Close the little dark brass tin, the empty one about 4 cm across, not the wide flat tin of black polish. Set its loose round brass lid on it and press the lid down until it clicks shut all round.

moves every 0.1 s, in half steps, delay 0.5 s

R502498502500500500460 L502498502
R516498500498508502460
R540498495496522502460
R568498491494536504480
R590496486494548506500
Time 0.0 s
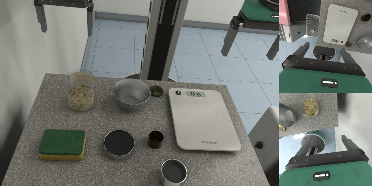C544 R461587395500600500400500497110e443552484 L577577372500600499400500497110e654511423

R604496482492554506500
R606496482490556506500
R606498484490558506500
R604496484492558506500
R604498484492558506500
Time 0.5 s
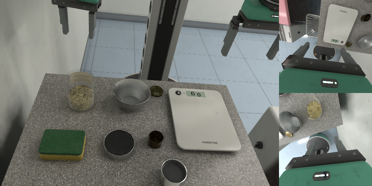C544 R471588393497600497401498517060e450556483 L577577372500600499400500497110e654510423

R604498484490558506500
R602506484490556506500
R600518486492556506500
R582534488492550506500
R558550493492540504500
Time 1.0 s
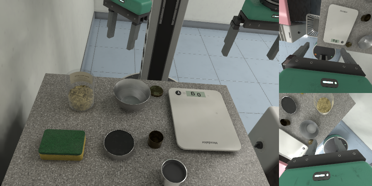C544 R500587388489599493425496566060e478563477 L578577372500600499400500497110e654510423

R530554499494526502500e528496499
R508546502
R498530502
R498512502500500498500
hold
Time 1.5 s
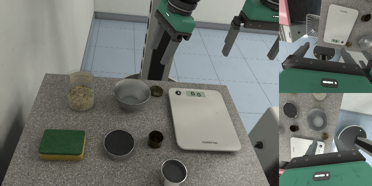C544 R525593383479598494467499594060e506562472 L578577372500600499400500497110e654510423

hold
hold
hold
hold
R496496504
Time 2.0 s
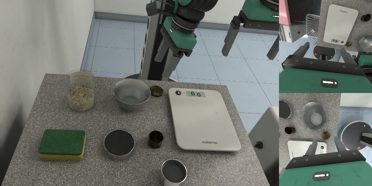C544 R528602383478597494475500597060e510561474 L578577372500600499400500497110e654510423

hold
hold
hold
R498504502 L498504502
R498518502e500516494 L498518502e496520500
R498534502e500534494 L498534504e498536500
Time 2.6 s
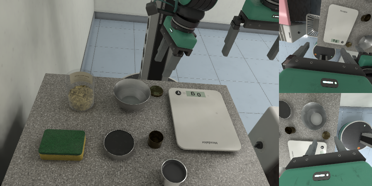C544 R527602383478597494475500597060e509562474 L578577372500600499400500497110e654510423

R500544502e500542496 L500544502e498544500
R500544502e500540496 L500544500e496542500
R498538502e500538496 L500538502e498540498
R498524502e502534494 L498524504e500534498
hold
hold
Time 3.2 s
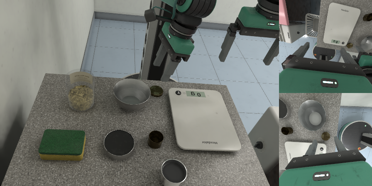C544 R527607383478597494475500597060e509565474 L577583372500600499400500497110e654515423

L500496502
hold
hold
R498514500
R498528498
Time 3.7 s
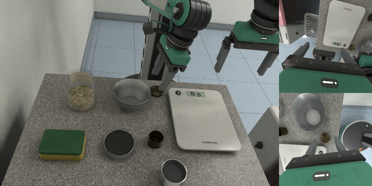C544 R527614383478597494475500597060e509575474 L578590372500600499400500497110e654524423

R496534498
R496534498
R498530500
R498522502
R500512502
R500504502
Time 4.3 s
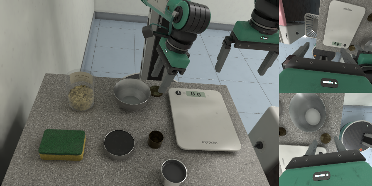C544 R527618383478597494475500597060e509574474 L578590372500600499400500497110e654523423

hold
R500500502500500500460
R500500502500500500460
R498500502500500500460
R498500502500500500460
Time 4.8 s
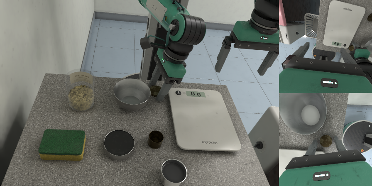C544 R527625382478597494475500597060e509574474 L578590372500600499400500497110e654523423

R498496502500500500490
R498476502500500500490
R498450500500500500490
R500432500
R500424500500498500500e498496482
R498432494498490502500
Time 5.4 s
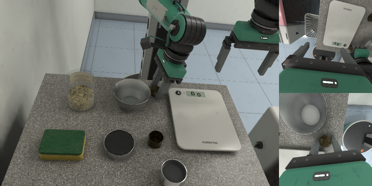C544 R527625382478597494475500597042e509574474 L578590372500600499400500497110e654523423

R496446486496482504500
R496458474494472506500
R493466466492466506500
R495476460492466506500
R495484454492466506500
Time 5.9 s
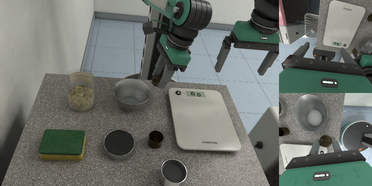C544 R527612382478597494474500597042e509574472 L578590372500600499400500497110e654524423

R495492452492464506500
R493496452490464506500
R495498452490464506500
R495498452490464504500
R495500454492464504500
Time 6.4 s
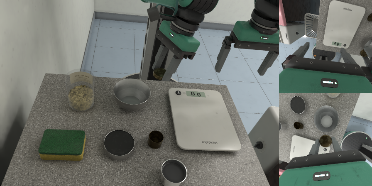C544 R526601374476596483450503587042e504573466 L578590372500600499400500497110e654524423

R495504454492464506500e465486471
R497508454490464506500
R497514456490466506500
R497518458492466506500
R499522462492464506500
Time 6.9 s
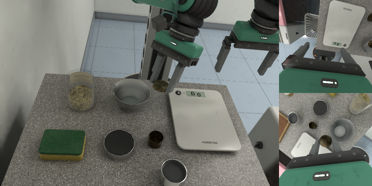C544 R525600360479592467424506564042e496571459 L578590372500600499400500497110e654524423

R497524464492464506500
R497526468492466504500
R500526474492468504500
R502524480492472504500
R500512488496484502500
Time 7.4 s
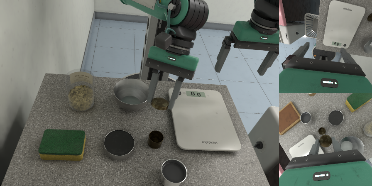C544 R524604347486588455406504535042e488568454 L578590372500600499400500497110e654524423

hold
hold
hold
hold
hold
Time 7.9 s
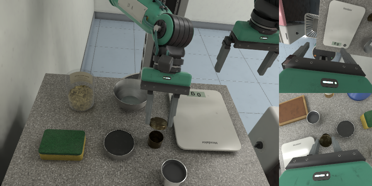C544 R524611338498584446400500505042e482565451 L578590372500600499400500497110e654524423

R502498502
hold
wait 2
R500510502498500500500
R500522500
R500522498
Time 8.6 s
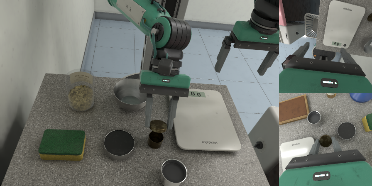C544 R524612338499584446400500502042e481565450 L578590372500600499400500497110e654524423

R500516496
R500510496504500500500
R500504496508500500500
R500500494514500500500
R500500494518500500500
R500502492522500500500
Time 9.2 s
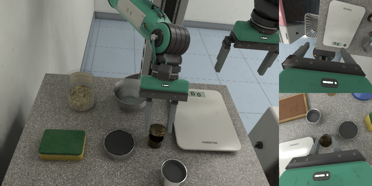C544 R524615337499584445400500502042e482565450 L578590372500600499400500497110e654524423

R498502492522500500500
R498504494522500500500
R498506494522500500500
R498506496520500500500
R500506498516500500500
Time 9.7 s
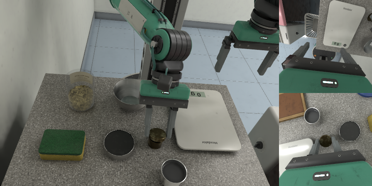C544 R524617335499589454400500502042e485562445 L578590372500600499400500497110e654524423

R500506502510500500500
hold
hold
hold
R498500504488502498500
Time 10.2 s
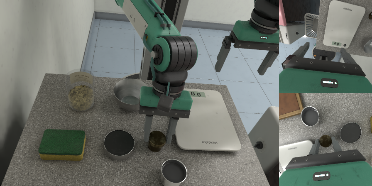C544 R524618333499596473400499502043e491554434 L578590372500600499400500497110e654523423

R498494506474506496500
R498492508470514497500
R500492506472522495500
R500494502480522496500
R500498500488516496500
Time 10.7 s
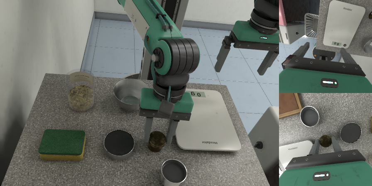C544 R524618332499597476400499503043e493552432 L578590372500600499400500497110e654524423

R500500496500508498500
R498502494510502500500
R500502492520500500500
R500502494526500500500
R500504494528500499500
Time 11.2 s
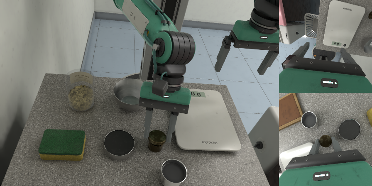C544 R524617333496589455402505517043e489561443 L578590372500600499400500497110e654524423

R500506496524500500500
R500506500514500500500
R498504504506500500500
hold
hold
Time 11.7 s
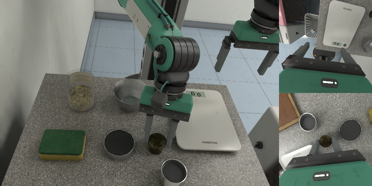C544 R524618331496595469402502520043e493555436 L578590372500600499400500497110e654523423

R498500504486502502500
R498494506472506503500
R498494508468514501500e473542545
R498494506472522497500e485530534
R500496504480520494500
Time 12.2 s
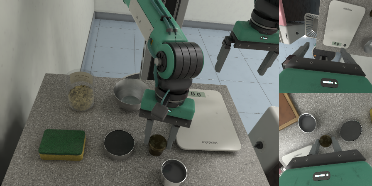C544 R524618330496598478402501521043e497549430 L578590372500600499400500497110e654524423

R500498500488516496500
R500500496500510498500
R500502494512502500500
R500500492520500500500
R500502494524500500500
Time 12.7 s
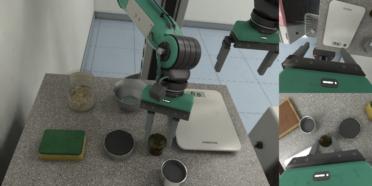C544 R524618331492591458405507532042e492558439 L578590372500600499400500497110e654524423

R498504496526500500500
R498506498526500500500
R498506500516500500500
hold
hold
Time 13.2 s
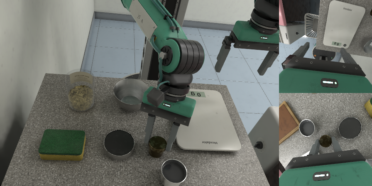C544 R524618329491593466407505538042e495555436 L578590372500600499400500497110e654524423

hold
R498504510
R498502518
R498502522
R496500522500500502500
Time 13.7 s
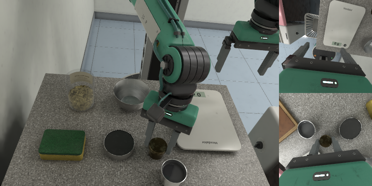C544 R524618328492597479407500538042e501545426 L578590372500600499400500497110e654524423

R496498516488502502500
R498494510474506500500
R500492508470514499500
R500494506472522497500
R498496502480522496500
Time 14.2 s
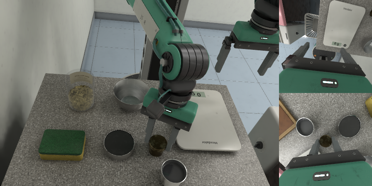C544 R524618330492597479407500538042e499549429 L578590372500600499400500497110e654524423

R498498500488516496500
R500500496500508498500
R500502494510502500500
R500500492520500500500
R500502494526500500500
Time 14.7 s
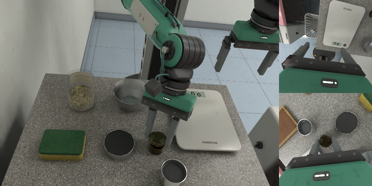C544 R524618332488591460413510548042e495559440 L578590372500600499400500497110e654524423

R500502494526500500500
R500502498524500500500
R500500500516500500500
hold
hold
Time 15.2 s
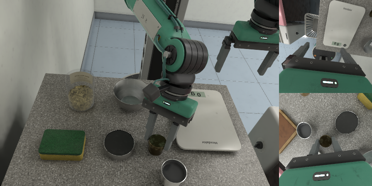C544 R524618330487594468416507553042e498556437 L578590372500600499400500497110e654524423

hold
hold
R498498504
R498498504500500500511
hold
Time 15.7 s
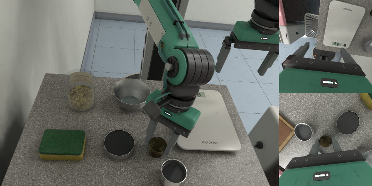C544 R524619329488598482416499554042e503545426 L578590372500600499400500497110e654524423

hold
hold
R498492502
R498482502
R498478500
R496482496498500500500
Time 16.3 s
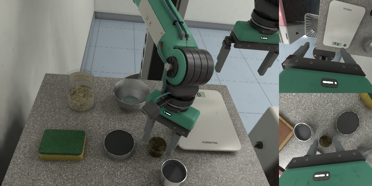C544 R524619329488598482416499554053e503545427 L578590372500600499400500497110e654524423

R494488496
R496492500
R498496502
hold
R500498504500500498460
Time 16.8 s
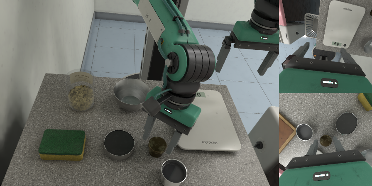C544 R524617329488598482416499554053e503546427 L578590372500600499400500497110e654524423

R500498504500500498460
R498498504500500500460
R498496502500500500478
hold
hold
R500502504
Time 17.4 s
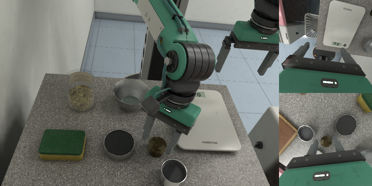C544 R523616328488597481416500554043e502545426 L578590372500600499400500497110e654524423

R500506504
R500508504
R498506504
R498504504
hold
